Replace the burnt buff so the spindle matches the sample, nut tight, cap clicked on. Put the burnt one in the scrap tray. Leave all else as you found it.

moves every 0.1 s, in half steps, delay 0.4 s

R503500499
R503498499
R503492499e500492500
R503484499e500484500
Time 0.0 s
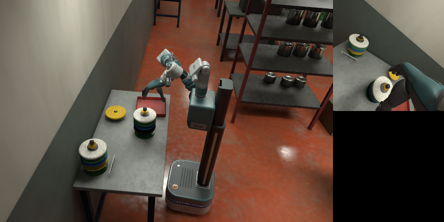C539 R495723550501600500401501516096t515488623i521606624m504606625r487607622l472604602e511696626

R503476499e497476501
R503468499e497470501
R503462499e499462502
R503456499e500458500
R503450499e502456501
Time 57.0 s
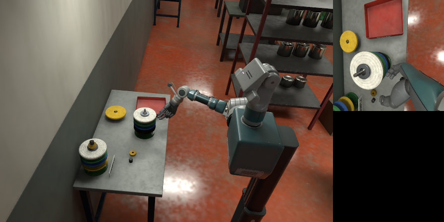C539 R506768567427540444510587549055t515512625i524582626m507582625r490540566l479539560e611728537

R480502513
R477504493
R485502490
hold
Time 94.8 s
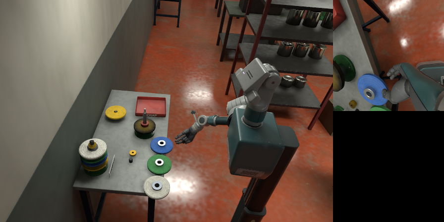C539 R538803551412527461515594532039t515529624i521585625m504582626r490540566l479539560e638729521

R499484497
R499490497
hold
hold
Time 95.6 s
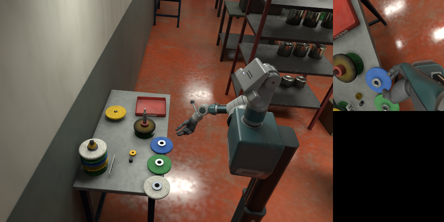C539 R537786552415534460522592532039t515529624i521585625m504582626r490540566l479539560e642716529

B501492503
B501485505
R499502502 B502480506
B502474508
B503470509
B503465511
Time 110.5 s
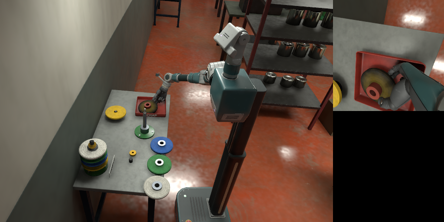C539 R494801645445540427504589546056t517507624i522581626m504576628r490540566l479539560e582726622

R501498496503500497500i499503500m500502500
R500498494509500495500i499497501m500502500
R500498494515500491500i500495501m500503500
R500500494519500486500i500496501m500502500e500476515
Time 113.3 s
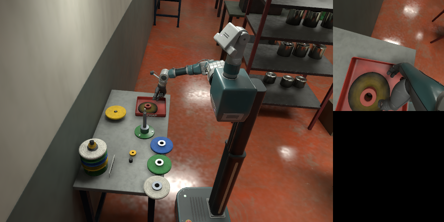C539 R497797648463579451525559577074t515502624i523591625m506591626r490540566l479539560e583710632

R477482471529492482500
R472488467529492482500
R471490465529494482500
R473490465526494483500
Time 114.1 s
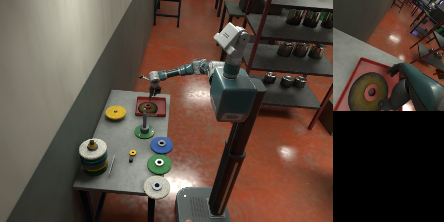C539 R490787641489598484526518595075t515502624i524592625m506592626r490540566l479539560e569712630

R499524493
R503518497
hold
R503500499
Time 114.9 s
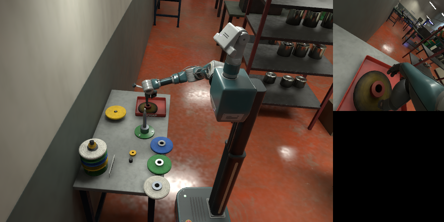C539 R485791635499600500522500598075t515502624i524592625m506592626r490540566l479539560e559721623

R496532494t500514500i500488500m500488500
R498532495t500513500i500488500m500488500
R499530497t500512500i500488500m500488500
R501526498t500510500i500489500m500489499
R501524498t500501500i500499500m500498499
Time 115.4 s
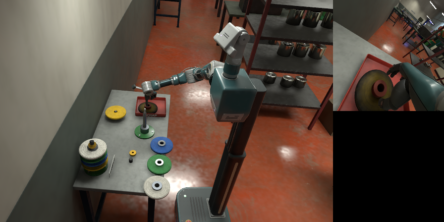C539 R484795635500600500522501598065t515507624i524587625m506587626r490540566l479539560e559722621

R503522499t501504499i500498499m500498499r500500498l500501498
R503524497t502505499r500500497
Rl501500497
Rt500509499i499496500r500500497l501500498
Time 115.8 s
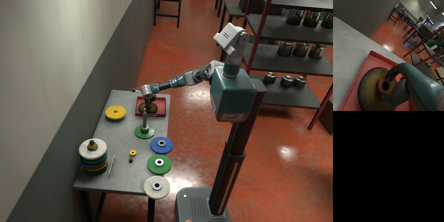C539 R483801635499600500522500597040t514519624i524574626m506574625r490540566l479539560e557725618

hold
R505498498t500511499i499495500m500495499r500500497l500501498
R505484498t500513498i499494499m500494499l500500498e500488511
R505466498
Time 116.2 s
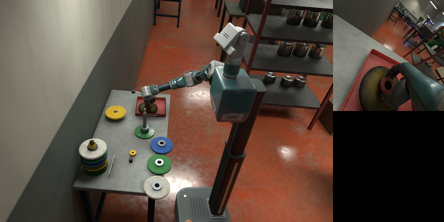C539 R483804635499600500522501598043t515517624i524576625m506576625r490540563l479539557e557727617

R503446499t501515498i499492499m500492499r500501498l500501498
R501436496t501516497i499492499m500492498r500501498
R494438493500496500500
R483448489500492500500t501518497i499491499m500491498r500501498l500501498
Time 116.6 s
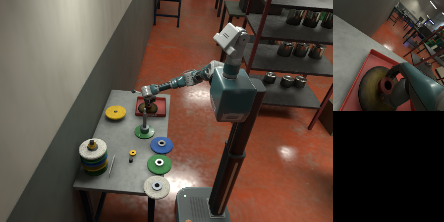C539 R483802635499600500522500598043t515518624i524576625m506576625r490540561l479540555e557726618

R469464485501482498500
R458480481501470498500
R451490478500464500500i499491498r499501498l500500499
R447492476500462500500
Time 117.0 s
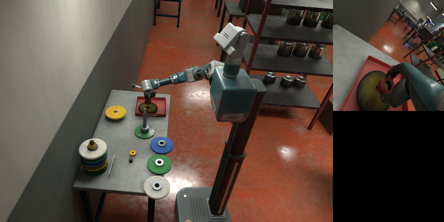C539 R482790634499600500520501598042t515518624i524575625m506576625r490541559l478541553e558721622

R445494476502462501500
R445494476501464503500
R446494474499464502500
R446494474500462500500e473494491
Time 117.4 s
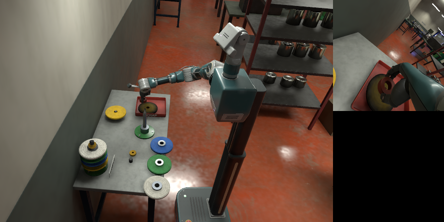C539 R472786630500600500498500600042t515518624i524575626m506576626r490542556l478542551e554720622

R447494476500462500500
R445494476500462500500
R445494476502464501500
R445494476501464503500
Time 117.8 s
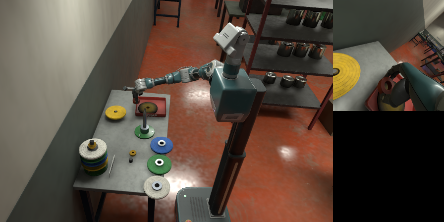C539 R460785625500600500470500596042t515518624i524575625m506576626r490543556l478542551e549720619

R445494476499462502500
R447494476500462500500
R445492476502464501500
R448494475502464501500
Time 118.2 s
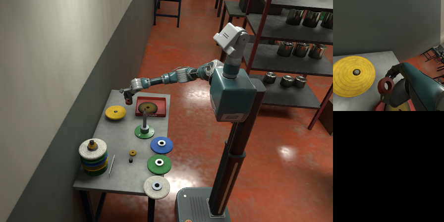C539 R447784620500600500445500583042t515518624i524575625m506576626r490543556l478542551e543720616

R455498478499466502500
R464502483499472502500
R475510488500482500500
R485520490500490500500
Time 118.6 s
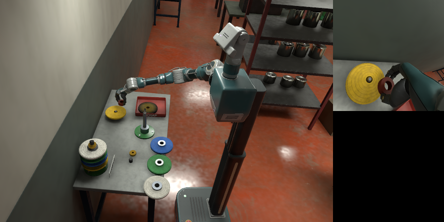C539 R435783615500600501424500565042t515518624i524575625m506575626r490543556l478542551e537719612

R494528493
R499526497
R503516499
hold
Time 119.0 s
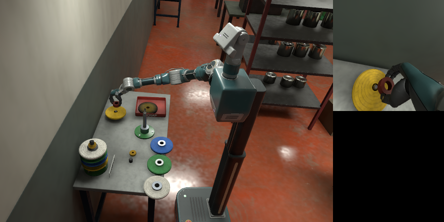C539 R427785612501600500413501550042t515518624i524575625m506575626r490543556l478542551e531719608

R503500497
hold
hold
hold
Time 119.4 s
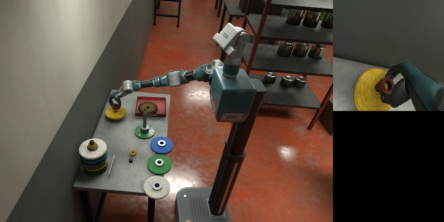C539 R426790611500600500413500549042t515518624i524575625m506575626r490543556l478542551e529720604

R502508494
R499520491
R500524489
R500522489
R502520494
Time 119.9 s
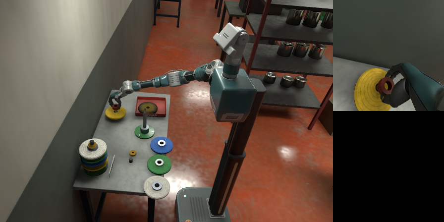C539 R426791611500600500413500549042t515518624i524575625m506575626r490543556l478542551e529720604

R503518497
hold
hold
hold
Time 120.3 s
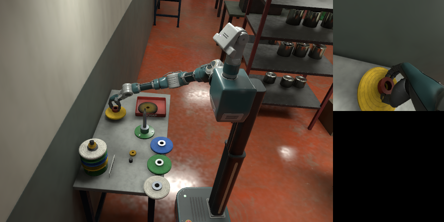C539 R426796609500600500413500549042t515518624i524575625m506575626r490543556l478542551e528722601

Rt501509499i499496500m500496499
Rt500501500i500501500m500500501
Rt500499500m500501500
Rt500499500i500502500m500502500
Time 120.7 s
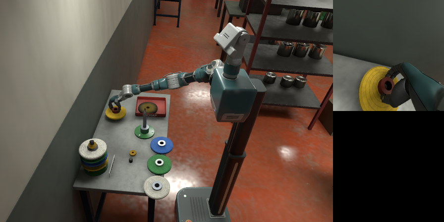C539 R426797609500600500413500549042t515518624i524575625m506575626r490543556l478542551e527722599

Rt500498500i500502500m500502500
Rt500498500i500503500m500503500
Rt500493500i500507500m500507500r500500503l501498502
R503498497t500494500r500499504l501497503
Rt500496500r500498507l500499504
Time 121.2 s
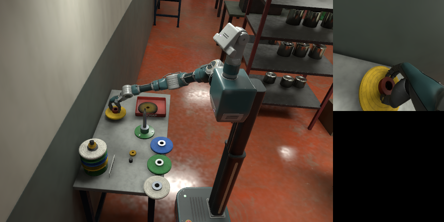C539 R426798609500600500413500549046t515516625i524577625m506577626r490543556l478542551e527723599

Rl500499503
R503488499m501500499r500500504
R503472497r500500502l501500502
R504458500r500500502l501500502e505484524
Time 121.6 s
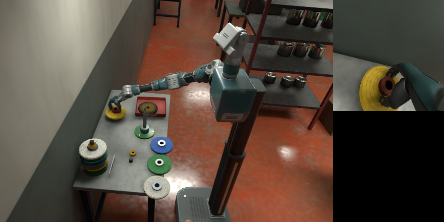C539 R426798609500600500413500549058t515510625i524583625m506584626r490542559l479539553e527723599

R506452500r500500502e507482526
R507458503496506500500r500500502l500500502e508486518
R510476506487514501500
R513488510478520500500r500499501l500500502
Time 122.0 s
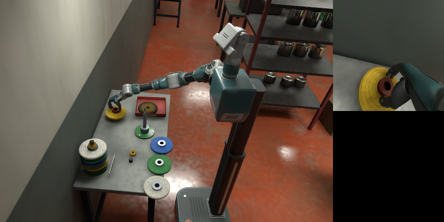C539 R426795609500600500413500549059t515509625i524584625m507584625r490541564l478539556e528722601

R514492512475524498500
R516494513475526498500
R518494514474528500500
R520494515474528500500
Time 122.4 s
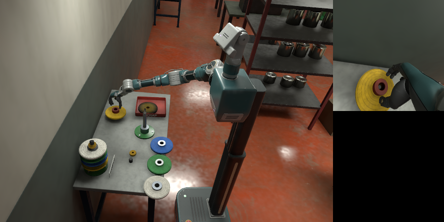C539 R427788611500600494416503555059t515509625i524584625m507584625r490541566l478539559e530719606

R520494515474526500500
R520496515474526500500
R520494515474528500500
R520496515475528498500
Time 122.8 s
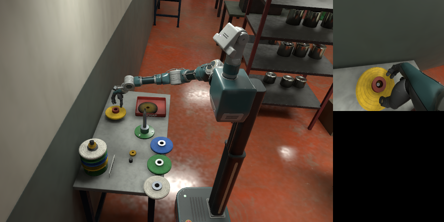C539 R430787613497597475429516569059t515509625i524584625m507584625r490540566l478539560e532719608

R518494514475526498500
R518496514476526501500
R521496513476526501500
R521496513474526500500
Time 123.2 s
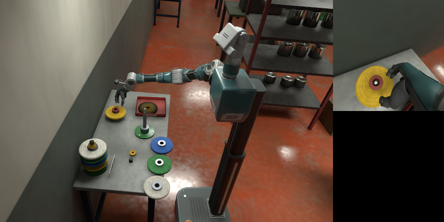C539 R434786616491590457444531577059t515509625i524584625m507584625r490540566l478539560e535720610

R521494513474526500500
R521496513475526498500
R519498512475528498500
R517498511474528500500
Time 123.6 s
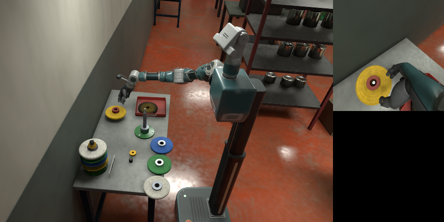C539 R437785619481581444460546580059t515509625i524584625m507584625r490540566l478539560e538720612

R518500509474526500500
R517502507474526500500
R515504506474526500500
R515508506474526500500e506504500
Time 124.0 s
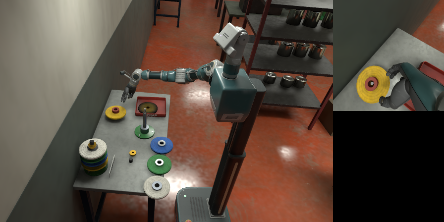C539 R440785622469569435477562576059t515509625i524584625m507584625r490540566l478539560e541721614

R516516504475528498500
R512526503477528499500
R505538498474526500500
R502544494474526500500
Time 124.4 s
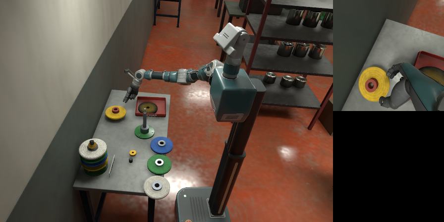C539 R442785624455555430492576565059t515509625i524584625m507584625r490540566l478539560e544723614

R499542491478524500500
R501534492483520500500
R501524492487514501500
R502514494493508501500
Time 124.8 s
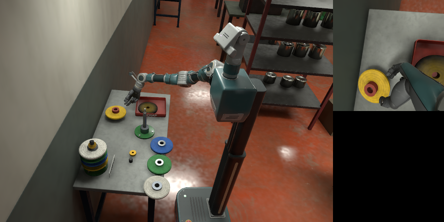C539 R443792625442542431504587549059t515509625i524584625m507584625r490540566l478539560e545725612

hold
hold
hold
hold
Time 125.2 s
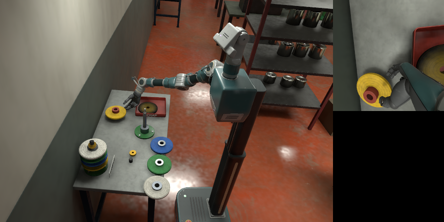C539 R442799624433534434510592537059t515509625i524584625m507584625r490540566l478539560e541728608

hold
Rt500508500i497502500m497498500
Rt500523500
Rt499519501
Rt500518500
Rt501513499
Rt501510499
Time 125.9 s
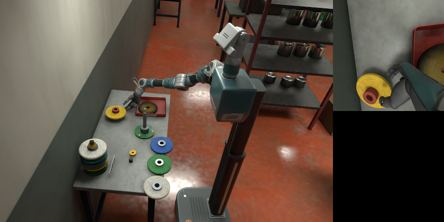C539 R442799624432534435510592537058t515511625i524584625m506584625r490540566l478539560e541728607

hold
hold
hold
R497498490497500501500
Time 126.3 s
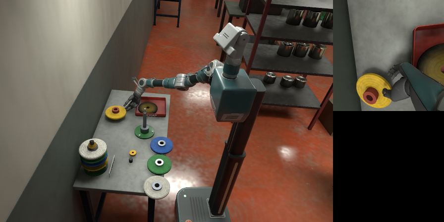C539 R442799624432534435510592537035t515533625i521585625m504582625r490540566l478539560e541728607

R490498483
R485498479497502503500
R486498481
R489494485
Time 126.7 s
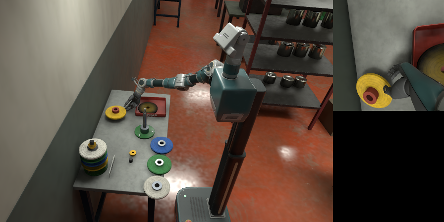C539 R442799624432534435510592537030t515539624i521585625m504582625r490540566l478539560e541728607

R493492486
R497494490
hold
hold
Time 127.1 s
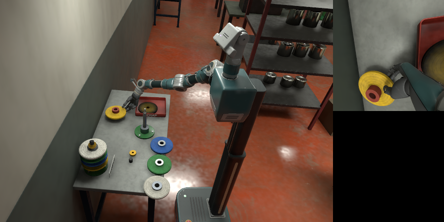C539 R439799620431531434509593535030t515539624i521585625m504582625r490540566l478539560e538728605

R504496495
hold
hold
Rm501499501
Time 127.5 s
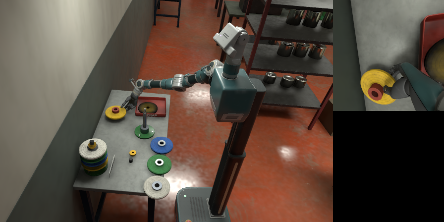C539 R437799619431532434509593535030t515539624i521586625m504582625r490540566l478539560e537728604

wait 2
R506496496m500499500
Rm499499499
Rm499499498
R503496497m499499498
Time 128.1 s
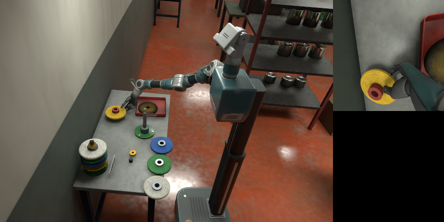C539 R437799619431531434509593535030t515539624i521586625m504582626r490540566l478539560e537728604

hold
Rt501504499m500499500
Rt505524488i500489500m500500501
Rt506527485m501492501
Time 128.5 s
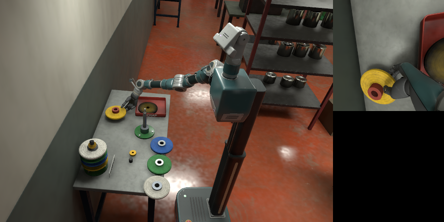C539 R437799619431531434509593535029t515539624i521586625m504581625r490540566l478539560e538728604

Rt505524486i500490501m501492502
Rt505522482i500490500m501491500
Rt505526477m500490500
Rm500489499
Ri500487499m500488498
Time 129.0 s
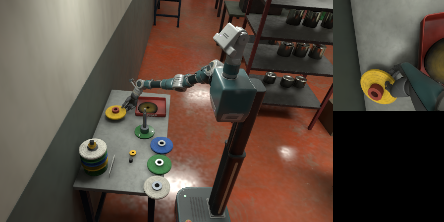C539 R437799619431531434509593535011t519555618i521581626m504580625r490540566l478539560e537728604

Rt503521481
Rt502520481
hold
hold
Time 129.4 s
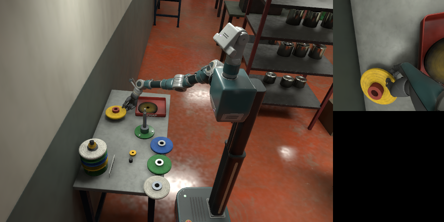C539 R437799619431532434509593535008t521560614i522584626m504580627r490540566l478539560e537728604

R505492498498500506500
R507486499496500511500
R507466499
R506444496502500501500
R505424493506500496500
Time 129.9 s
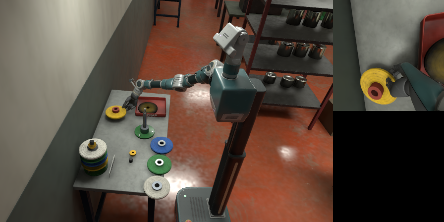C539 R437799619431531434509593535007t521560614i522584626m504580627r490540566l478539560e537728604

R509414489507500494500
R524412477504498495500e546478547
R541416467503496497500
R555422460500494500500
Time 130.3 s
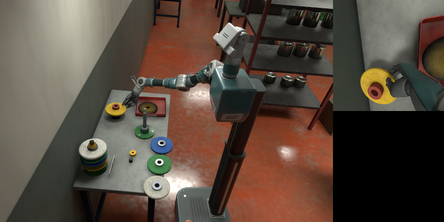C539 R438791619430529434506594535007t521560614i522584626m504580627r490540566l478539560e543729608

R559424455499494502500
R559426455499494502500
R559428455499494502500
R563434452497494501500
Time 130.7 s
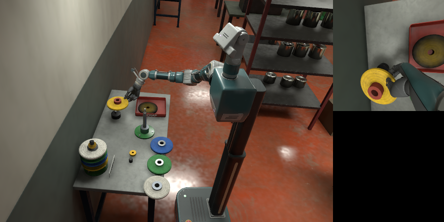C539 R444773614432534435510592538007t521560614i522584626m504580627r490540566l478539560e555725618

R566442449497494501500
R571454447
R576466445499496502500
R581480444499494502500
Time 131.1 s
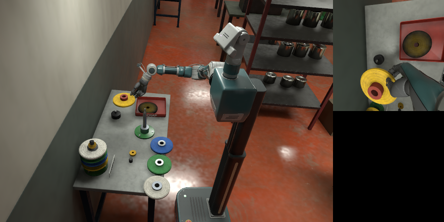C539 R457758605434534433508592539007t521560614i522584626m504580627r490540566l478539560e569719626

R583492443
R580500446
R571504451500498500500
R554504462
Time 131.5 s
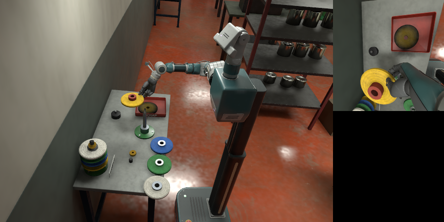C539 R473749594436534431507592539007t521560614i522584626m504580627r490540566l478539560e582714630

R536502474497498501500
R516500487
R504500495500498500500
hold
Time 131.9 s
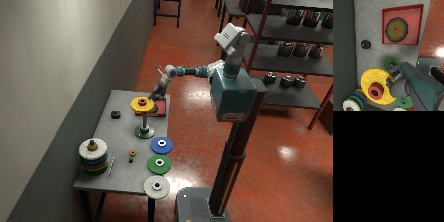C539 R489749584437534430506592539007t521560614i522584626m504580627r490540566l478539560e596717627

hold
hold
hold
R501500498
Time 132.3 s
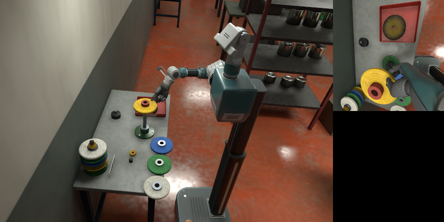C539 R492749582437534430506592538007t521560614i522584626m504580627r490540566l478539560e600718625

R499502497
hold
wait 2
R501512498e502496501
R500526500503500499500
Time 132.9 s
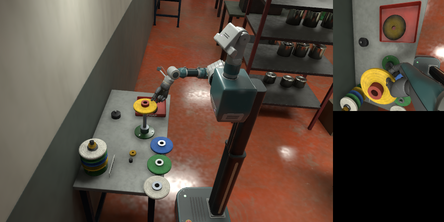C539 R492749581438534429506592538007t521560614i522584626m504580627r490540566l478539560e600718625

R500536500503500497500
R499538497505500498500
R499534497505500498500
R501530498503500497500
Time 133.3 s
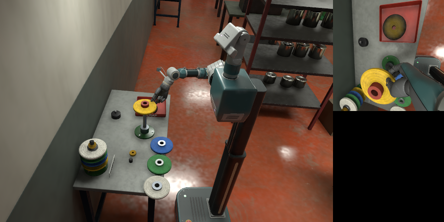C539 R492752582438534430506592539007t521560614i522584626m504580627r490540566l478539560e600718626

R501526496503500497500
R501522496503500497500
R501520496
R499520497503500499500
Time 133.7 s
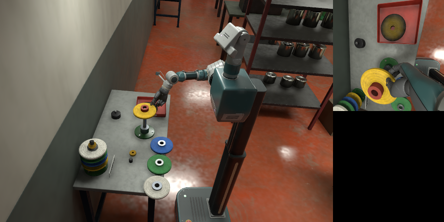C539 R492759582439538431508590542007t521560614i522584626m504580627r490540566l478539560e599719625

R499514497t505519483
hold
R500500496
hold
